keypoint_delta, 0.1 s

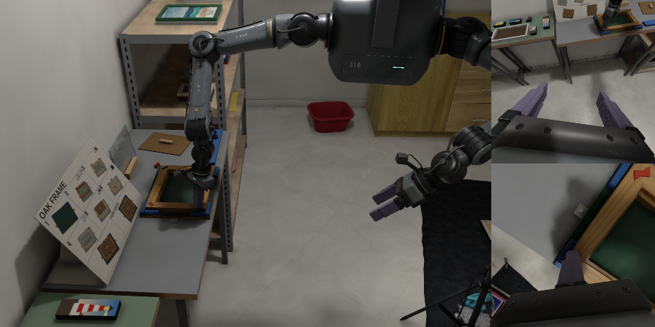R -195 1023 1276, -16 98 -14, -65 0 76, 0. L 337 790 959, -74 66 9, 31 22 92, 94. Base. Camera 1061, -1 56 83, 100 2 0

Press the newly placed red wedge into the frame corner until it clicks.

R503511502502499496496499503 L502499500500501500500501500 B500500500
